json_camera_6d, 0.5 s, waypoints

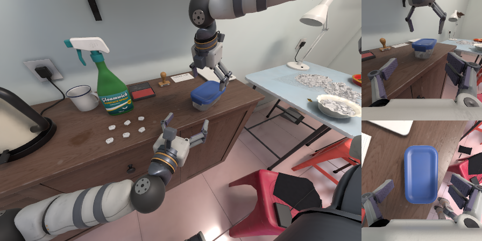R 112 -156 480, 26 45 86, 73 49 -47, 120. L 23 0 400, 39 -64 67, 92 28 -27, 108. Camera 348, 0 -70 -72
{"right": {"position": [0.112, -0.156, 0.480], "rotation": [0.630, -0.749, 0.204, 0.733, 0.487, -0.475], "gripper": 0.120}, "left": {"position": [0.023, 0.000, 0.400], "rotation": [0.016, -0.717, -0.697, 0.922, 0.281, -0.267], "gripper": 0.108}}

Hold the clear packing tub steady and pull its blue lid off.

{"right": {"position": [0.111, -0.156, 0.480], "rotation": [0.630, -0.749, 0.204, 0.733, 0.487, -0.475], "gripper": 0.120}, "left": {"position": [0.040, 0.005, 0.419], "rotation": [0.015, -0.718, -0.696, 0.944, 0.240, -0.228], "gripper": 0.108}}
